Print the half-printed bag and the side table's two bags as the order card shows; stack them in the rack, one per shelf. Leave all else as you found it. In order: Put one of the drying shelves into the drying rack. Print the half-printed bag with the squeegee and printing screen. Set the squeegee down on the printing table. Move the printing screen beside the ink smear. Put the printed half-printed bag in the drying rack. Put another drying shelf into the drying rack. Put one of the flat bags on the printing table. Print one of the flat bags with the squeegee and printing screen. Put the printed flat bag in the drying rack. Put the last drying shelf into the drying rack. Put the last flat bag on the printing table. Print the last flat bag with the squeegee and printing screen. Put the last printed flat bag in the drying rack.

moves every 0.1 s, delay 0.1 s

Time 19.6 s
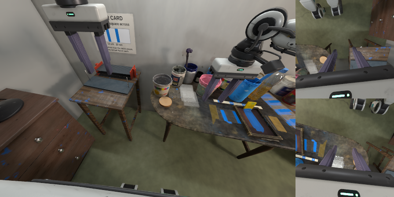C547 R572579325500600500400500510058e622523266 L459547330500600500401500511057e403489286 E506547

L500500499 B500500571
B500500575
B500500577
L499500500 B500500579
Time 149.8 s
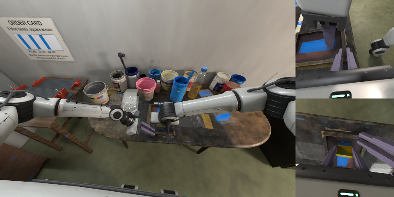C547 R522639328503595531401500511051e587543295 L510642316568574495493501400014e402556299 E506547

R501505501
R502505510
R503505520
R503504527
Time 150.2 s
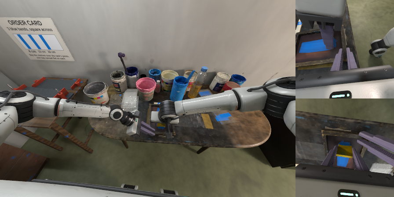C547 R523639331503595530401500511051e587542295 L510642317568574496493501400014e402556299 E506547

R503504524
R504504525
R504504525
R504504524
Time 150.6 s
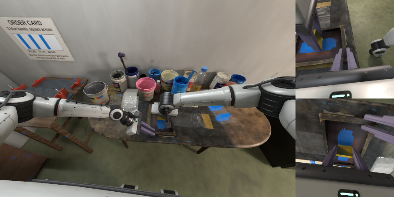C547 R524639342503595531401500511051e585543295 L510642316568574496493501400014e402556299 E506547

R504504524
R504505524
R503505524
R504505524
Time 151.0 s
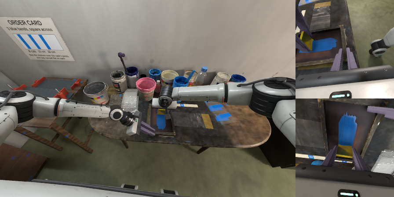C547 R525639354503595531401500511051e581544296 L510642316568574496493501400014e402556299 E506547

R504505524
R503505521
R502505517
R502505509
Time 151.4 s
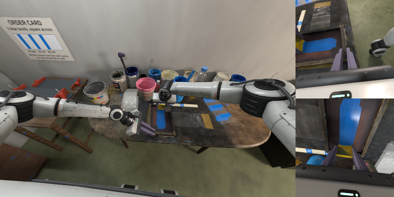C547 R526639364503595531401500511051e576546297 L510642316568574496493501400014e402556299 E506547

R502505502
hold
hold
R501493500
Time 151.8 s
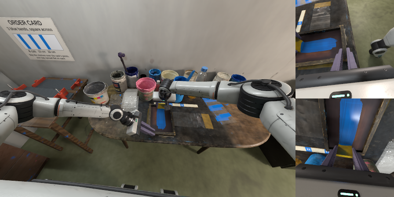C547 R526639364503595531401500511051e576546297 L510642316568574496493501400014e402556299 E506547

R502482500 L500499500
R505471501499500500500 L501491500
R513469501497500500500 L504482500
R526480501495500501500 L518483499
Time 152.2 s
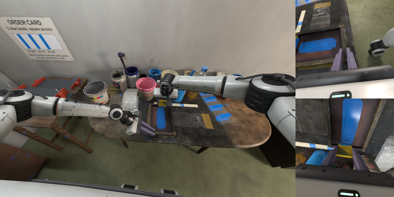C547 R528630364503595530401500511051e578542297 L510640316567574495493500400014e402555299 E506547

R538494502493500501500 L533490498e526492517
R541501503493500501500 L541496497e536496519
R537502502494500500500 L540499497
R523507501496500500500 L531505497
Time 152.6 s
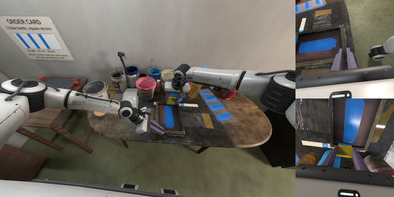C547 R544626365502598520401500510051e586539295 L524635314567574495493500400014e411551305 E506547

R510513501 L519512498
R503518500 L508515499
R501520500 L501513500
R500518500 L499507500
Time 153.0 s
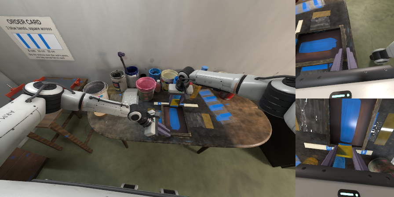C547 R549632365502598518401500510051e588542294 L532641314567574495493500400014e421555307 E506547

R500515500
R499511500
R500509500 L500501500
hold
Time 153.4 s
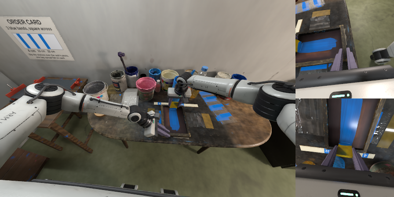C547 R548638365502598518401500510051e586546294 L532642314568574495493500400014e421556307 E506547

R500504500
hold
hold
R499504489
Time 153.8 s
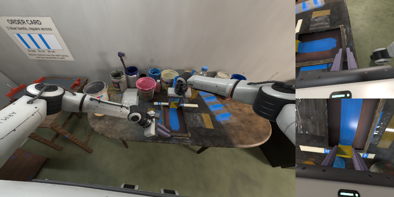C547 R548638365502598518401500510051e586546294 L532642314568574496493500400014e421556307 E506547

R498505477
R498505469
R497505467e514493495
R497505467
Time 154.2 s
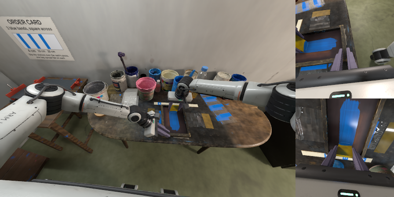C547 R547639355502598520401500510051e594543291 L532642314568574495493500400014e421556307 E506547

R498505467
R498505467
R498505467
R498505466
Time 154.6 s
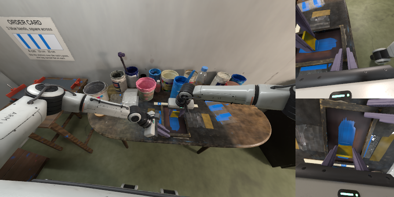C547 R546639344502598520401500510051e598542289 L532642314568573495493500400014e421556307 E506547

R498505467
R498505473
R499504478
R499504486
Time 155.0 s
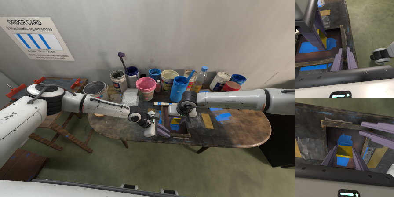C547 R545639332502598519401500510051e603541287 L532642314568573495493500400014e421556307 E506547

R500504494
hold
hold
R500492497
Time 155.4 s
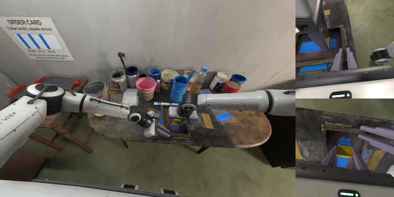C547 R545639330502598519401500510051e604541286 L532642314568573495493500400014e421556307 E506547

R501479497 L500499501
R504467499 L500491501
R508466497501500500500 L502482500
R523477494504500499500 L511478500
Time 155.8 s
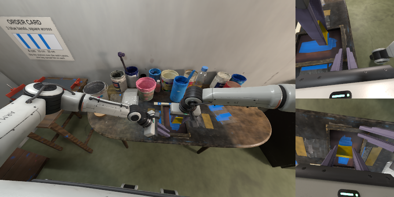C547 R546629329502598519401500510051e606537284 L532640314567574495493500400014e421555307 E506547

R537491489507500499500 L520482499e516490507
R541499488507500500500e534496466 L533490497e529494508
R537501489506500499500 L540497496
R524506493504500499500 L538502497
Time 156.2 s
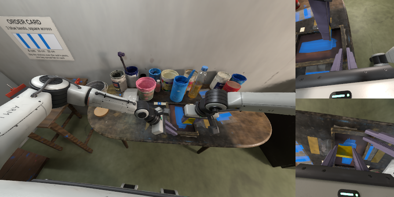C547 R561624325502596528401499510051e618532273 L542633312567574495493500400014e427551310 E506547

R512511496 L530506498
R504509499 L517511499
R501505500 L506515500
R500511500 L500516501
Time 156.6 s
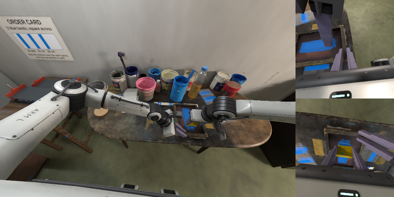C547 R566628323503595530401500510051e623534267 L553638311567574495493500400014e440556309 E506547

R500520500 L500513500
R500522500 L500508500e502503499
R500519500501500500500 Le502498501
R499515500
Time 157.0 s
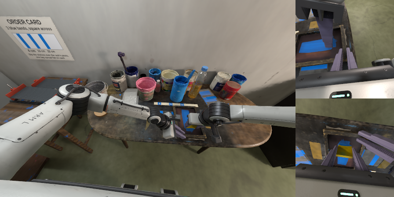C547 R566636323503595530401500510051e622537269 L554642311568573495493500400014e441559308 E506547

R500510500
R500505500
hold
hold
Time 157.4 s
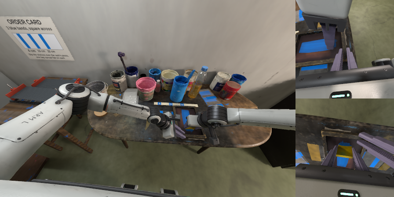C547 R566638323503595531401500510051e621539269 L554641312568573495493500400014e441558309 E506547

R501504509
R502504520
R503504527
R503504524
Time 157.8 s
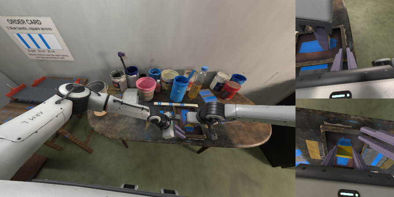C547 R566638329503595531401500510051e620539271 L554641311568574496493501400014e441558309 E506547

R504504524e490499511
R503504524
R503504524
R503504524
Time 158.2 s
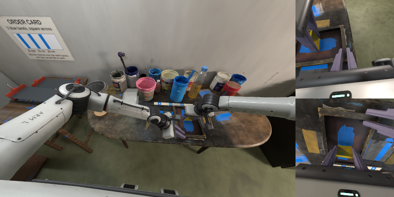C547 R568639341503595531401500510051e615539277 L554642312568574496493501400014e441558309 E506547

R504504524
R503504524
R503504524
R503504524
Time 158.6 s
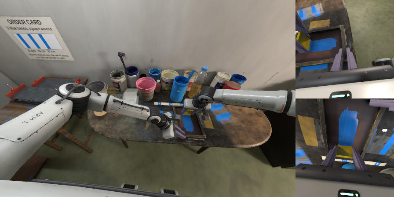C547 R569639352503595531401500510051e610540281 L554642311568574496493501400014e441558309 E506547

R503504521
R502504516
R501504509
hold
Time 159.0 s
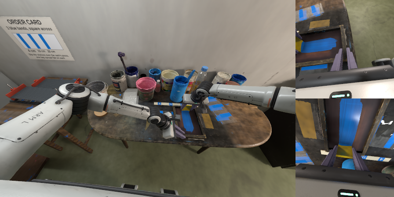C547 R570639359503595531401500510051e607541284 L554642311568574496493501400014e441558309 E506547

hold
R501492500
R501478500 L500499500
R500465498 L500490500
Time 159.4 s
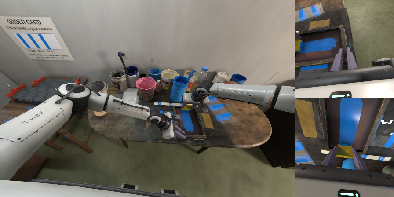C547 R570634359503595531401500510051e608539283 L553641311568574495493501400014e441558309 E506547

R500463491499500500500 L497480501
R501474476 L483482503
R502489460498500500500e521486480 L467490504
R502498452498499500500e522490478 L457496504e459492497
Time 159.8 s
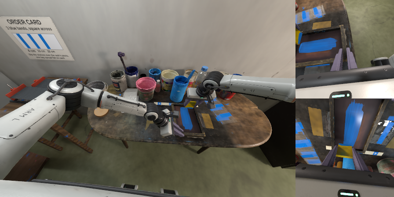C547 R570623352503595530401500510051e612533279 L548635312567574495493500400014e437554310 E506547

R501500450498499500500 L454498504e459491494
R502501450498499500500 L453500505e459493491
R502501451497499500500 L453501505
R501500454 L456500505
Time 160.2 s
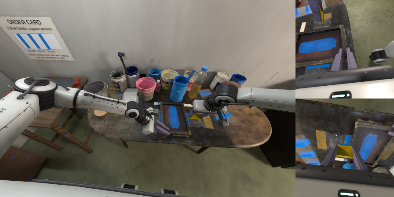C547 R571623330503596528400500509051e622531268 L527635314568574495493500400014e418551307 E506547

R501501458498500501500 L460500504
R502507471 L469501503
R501512485 L480500502
R500517495 L490500502
